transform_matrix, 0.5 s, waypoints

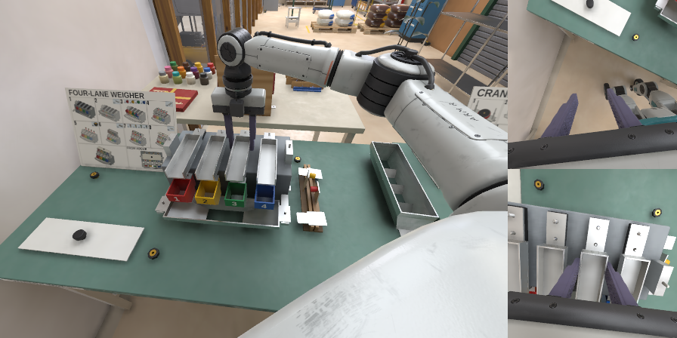R 569 -216 982, 0 -1 -100, -54 -84 1, 50. L 320 335 1091, 0 0 -100, 1 -100 0, 61. Base. Head -27 46. Camera 142 -37 1359, 61 -32 -72, -46 -89 0
right matrix: 0.839 -0.545 -0.002 0.569 -0.545 -0.838 -0.007 -0.216 0.002 0.007 -1.000 0.982; gripper: 0.050
left matrix: 1.000 0.007 -0.002 0.320 0.007 -1.000 -0.004 0.335 -0.002 0.004 -1.000 1.091; gripper: 0.061
base: 0.000 0.000 0.000
head: -0.475 0.808

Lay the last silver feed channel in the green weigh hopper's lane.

right matrix: 0.845 -0.535 0.001 0.569 -0.535 -0.845 -0.002 -0.216 0.002 0.001 -1.000 0.976; gripper: 0.061
left matrix: 1.000 0.007 -0.001 0.319 0.007 -1.000 -0.004 0.336 -0.001 0.004 -1.000 1.091
head: -0.468 0.807
